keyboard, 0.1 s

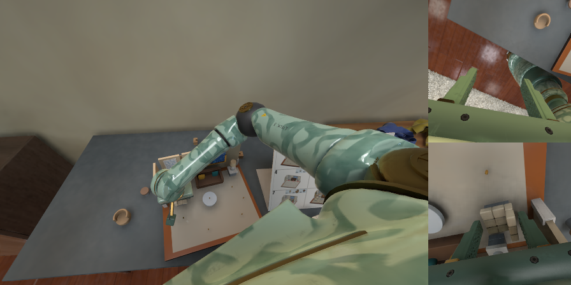R -134 597 234, -4 98 21, -97 1 -25, 57. L -433 329 11, 0 100 0, 95 0 31, 70. Base. Head -30 49. Camera 649, 0 75 66, 100 0 0

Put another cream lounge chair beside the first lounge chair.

R> d2 r14 s1 e1
